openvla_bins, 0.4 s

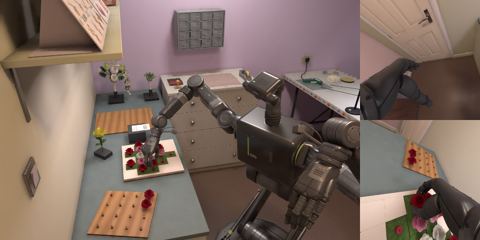R -144 227 1491, 2 88 47, -47 43 -77, 40, tips 16 20 124, 24 73 126, 6 75 125, -10 43 56, -22 42 51. L 316 231 719, 3 88 47, 74 -33 58, 96, tips 15 12 123, 21 -106 124, 4 -106 125, -13 -107 122, -28 -104 102. Base. Camera 973, -3 -88 -48

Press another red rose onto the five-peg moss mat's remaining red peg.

128 137 130 128 128 128 66 128 128 128 128 128 128 128 128 128 128 128 128 128 128 128 128 128 128 128 128 128 255 128 128 128 128 128 128 128 128 128 128 128 128 128 128 128 128 128 128
